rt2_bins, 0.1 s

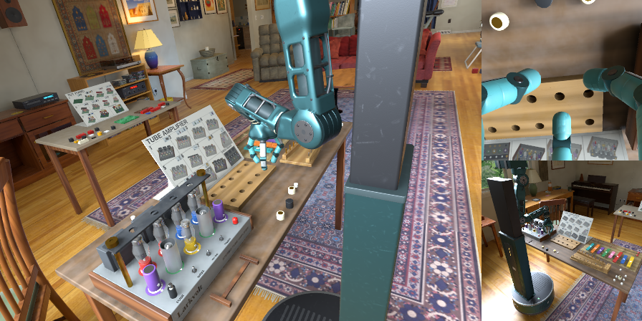R 239 -124 181, 5 -2 -100, 61 79 2, 44, tips 0 -30 153, 26 15 152, -27 15 152. Base. Camera -170 627 627, 50 -74 -45, -86 -50 -12

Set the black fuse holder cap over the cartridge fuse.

0 112 124 118 131 132 110 179 128 128 128 128 128 128 128 128 128 128 128 128
